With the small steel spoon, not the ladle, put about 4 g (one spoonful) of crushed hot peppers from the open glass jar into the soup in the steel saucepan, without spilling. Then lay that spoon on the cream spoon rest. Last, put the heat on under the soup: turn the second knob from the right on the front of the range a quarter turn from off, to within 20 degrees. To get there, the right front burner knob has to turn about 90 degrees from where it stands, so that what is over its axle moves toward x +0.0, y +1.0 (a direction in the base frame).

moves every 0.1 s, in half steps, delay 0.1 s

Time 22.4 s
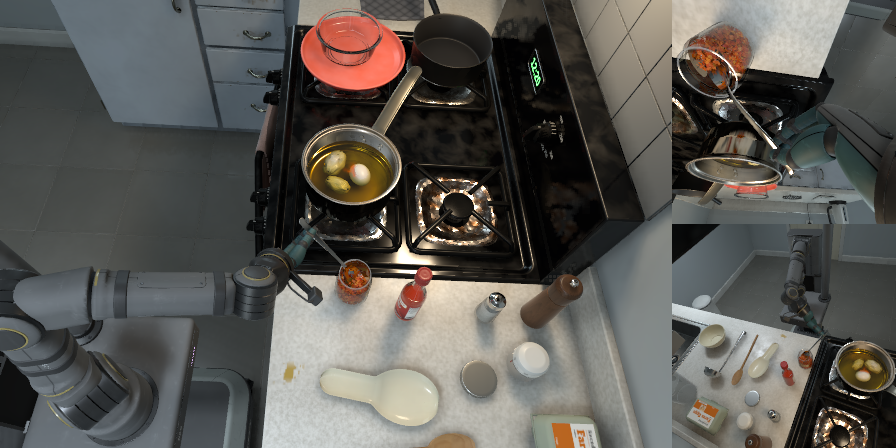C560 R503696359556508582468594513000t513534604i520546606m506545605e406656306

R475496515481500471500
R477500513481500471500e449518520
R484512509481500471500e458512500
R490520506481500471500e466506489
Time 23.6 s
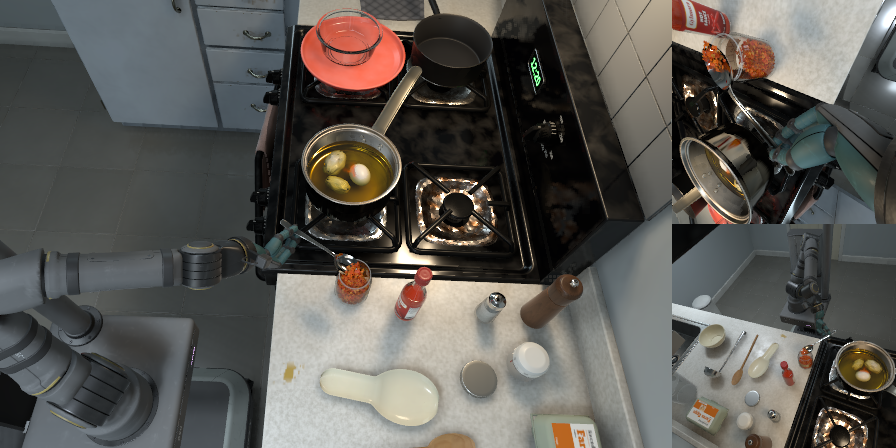C560 R495705364559505580518596481000t513534604i520546606m506545605e387662310

hold
hold
hold
hold
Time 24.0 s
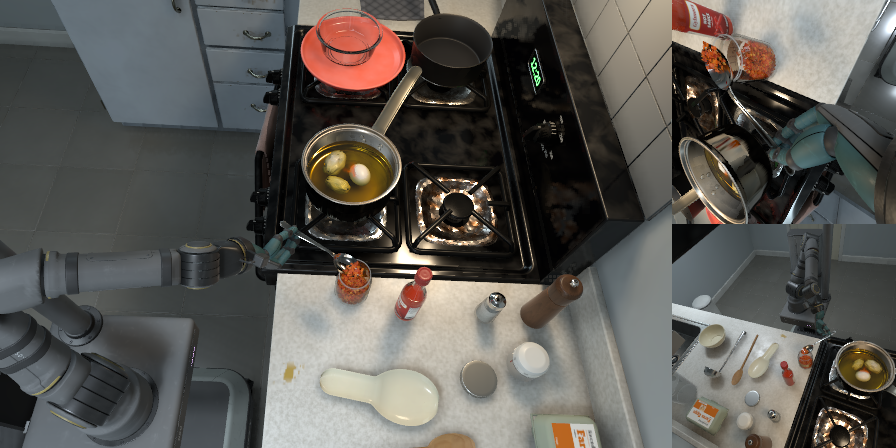C560 R495705364559505580520596479000t513534604i520546606m506545605e387662310

hold
hold
hold
hold
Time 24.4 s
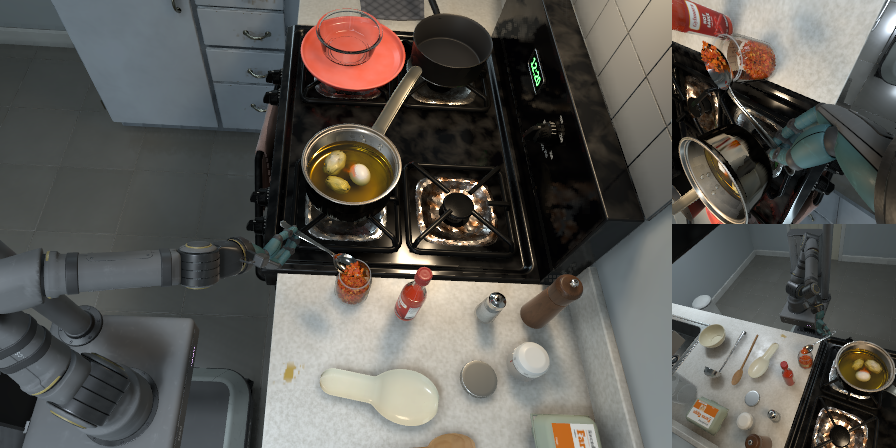C560 R495705364559505580520596479000t513534604i520546606m506545605e387662310

R502492502498498498500
R500484508496494494500
R499472516494488492500
R499464522492484490500
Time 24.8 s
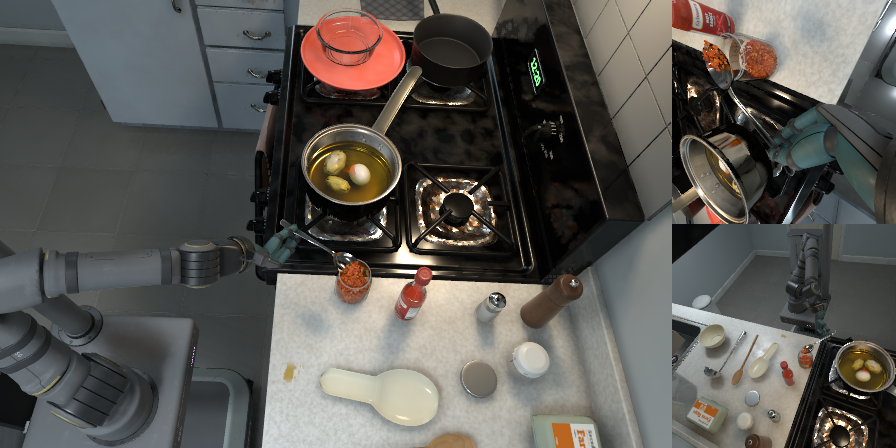C560 R495704364559505581521595478000t513534604i520546606m506545605e386662311

R499456532494480492500
R498454544494480492500
R498454558496480496500
R497456568498480498500
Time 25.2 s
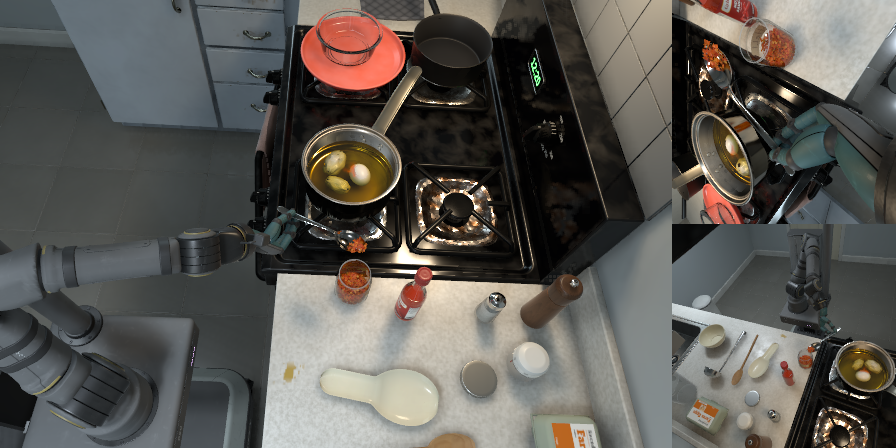C560 R494698370550506587528593477000t513534604i520546606m506545605e388662311

R497464576500482500500
R497472578502482498500e533494515
R497484582502484498500e535496519
R497492584502486500500e539496520
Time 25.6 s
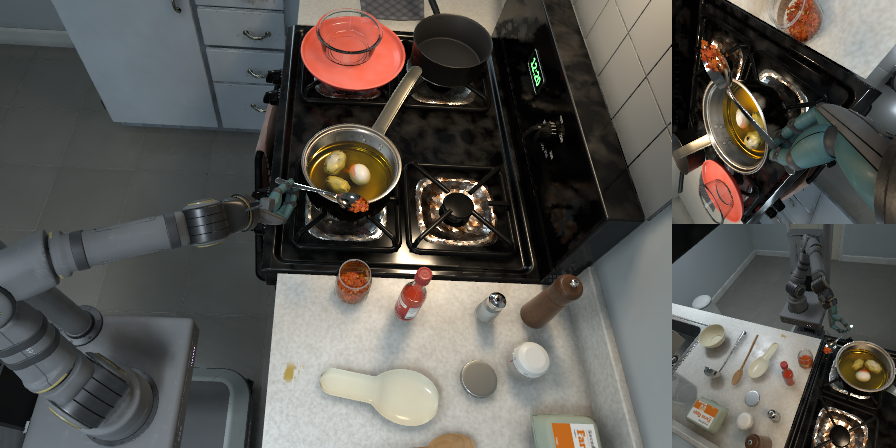C560 R493691383540506591532593480000t513534604i520546606m506545605e393660313

R497496584502488502500
R497496578506492504500e541498518
R502492562512496510500e538500513
R504486546519502517500
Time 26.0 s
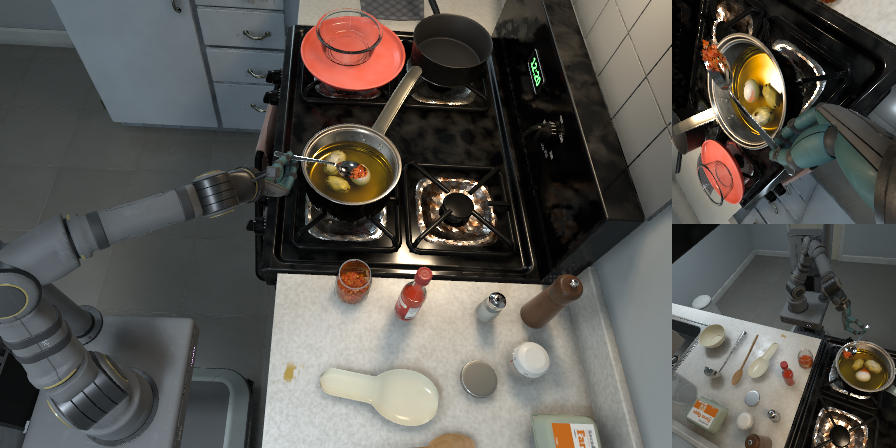C560 R492690398533505594532593483000t513534604i520546606m506545605e400660317

R509480528525506525500
R509478520529510529500
R511476516533512531500
R511476516533512531500
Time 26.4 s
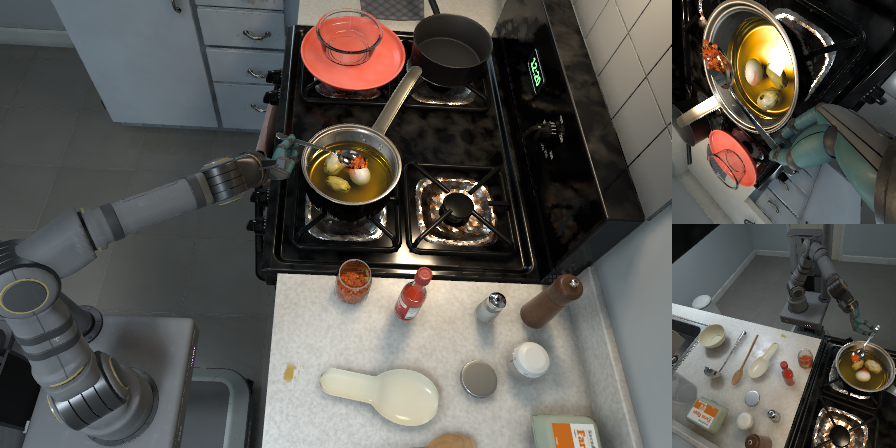C560 R493687405535497594520598495000t513534604i520546606m506545605e405660318

R513474517533512531500
R513476517533510531500
R511476516533512533500
R511476514533512533500
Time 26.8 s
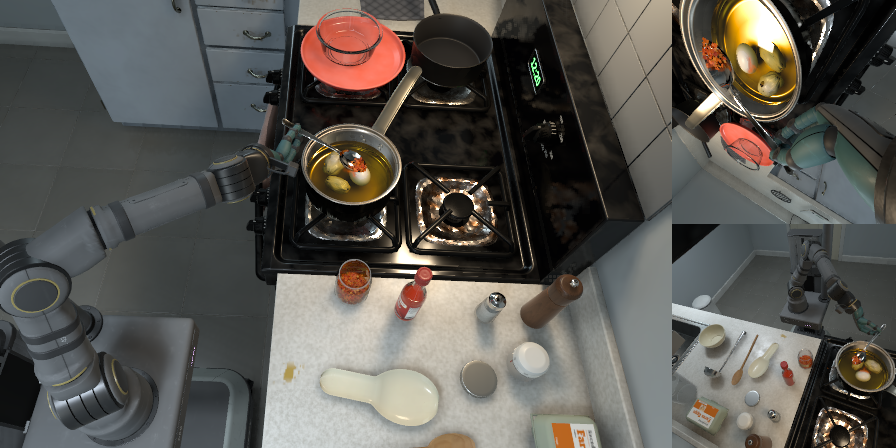C560 R495683409544487589501599514000t513534604i520546606m506545605e408660319

R514476509533512531500
R518478501533510531500
R520480493533508531500
R523480487533508531500
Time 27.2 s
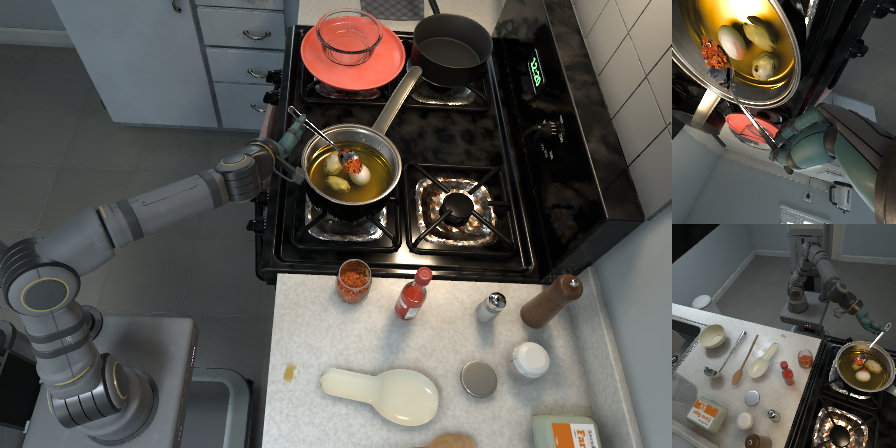C560 R498679411553479582484593534000t513534604i520546606m506545605e411660319

R525480483533508531500
R527482481533508531500
R527482483533508533500
R527482483533508533500e510500502
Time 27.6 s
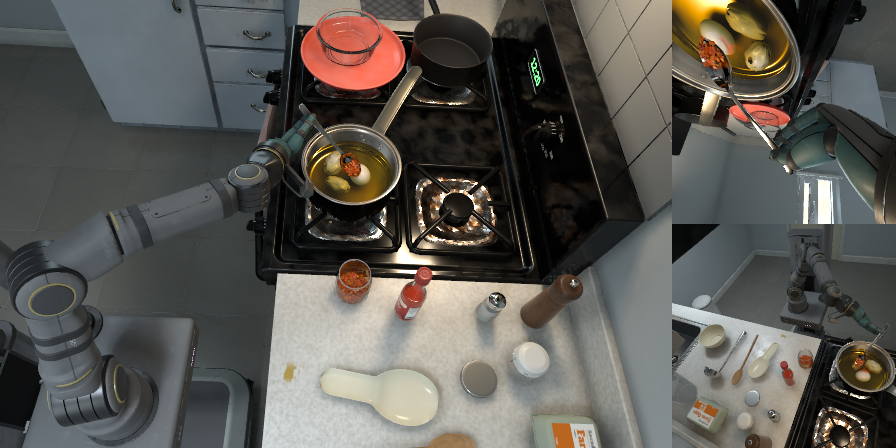C560 R502675408561475575469579552000t513534604i520546606m506545605e414660317

R525480483533508531500e508502504
R525482483533508531500
R525482483533508531500
R525482481533508531500
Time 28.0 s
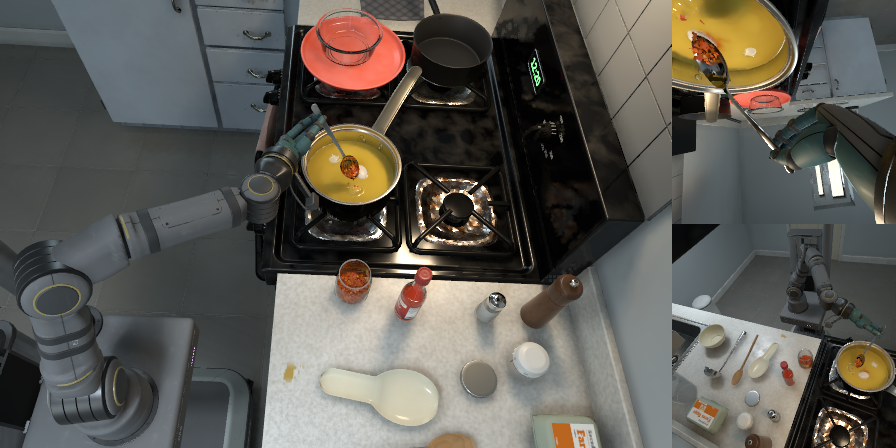C560 R506672405570474566458560568000t512534604i520545606m506545605e416660318

R525484479533508531500
R527488477533510531500
R529494475533510531500
R529498471535510531500
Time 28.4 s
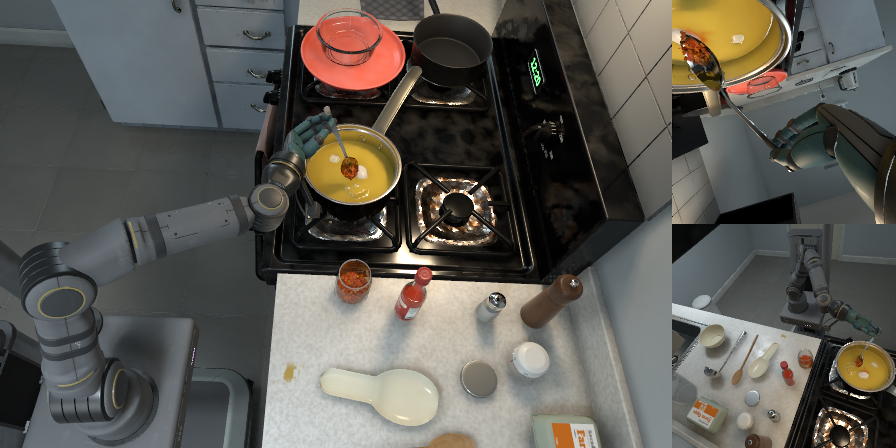C560 R511670402578476557453536580000t512534604i520545605m506546605e417660317

R529500469535510531500
R529502469535510531500t501507498i500496499m499497499
R529500469533510529500
R529502471533510529500
